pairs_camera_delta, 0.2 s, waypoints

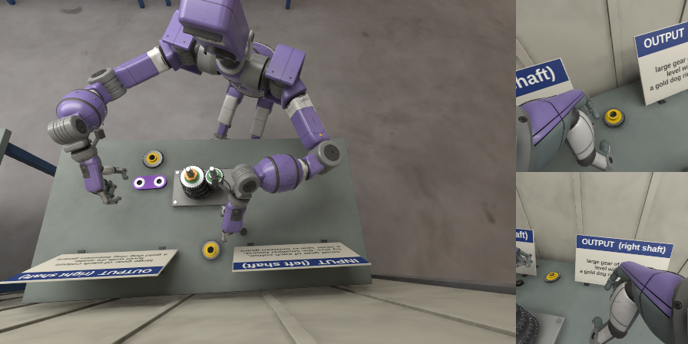R -429 54 779, 43 37 82, -11 93 -36, 35, tips 15 12 111, 15 81 112, 6 44 74, -10 40 66. L -124 178 830, -40 31 86, -4 -95 32, 27, tips 16 -17 106, 16 -76 107, 6 -43 74, -10 -40 66. Base. Camera 944, 6 -35 -93

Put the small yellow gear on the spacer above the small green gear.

R: position x=+1 y=-1 z=+0 rotation rx=+0.1 ry=-0.5 rz=-0.2 grip=+1 thumb thumb_x=+1 thumb_y=+0 thumb_z=+0 index index_x=+0 index_y=+0 index_z=+0 middle middle_x=+0 middle_y=+0 middle_z=+0 ring ring_x=+0 ring_y=+0 ring_z=+0 | L: position x=-8 y=+71 z=+9 rotation rx=+0.1 ry=-0.4 rz=-15.0 grip=-1 thumb thumb_x=+0 thumb_y=+0 thumb_z=+0 index index_x=+0 index_y=+0 index_z=+0 middle middle_x=+0 middle_y=+0 middle_z=+0 ring ring_x=-1 ring_y=+0 ring_z=-1 | base forward=+0 left=+0 turn_left=+0.0
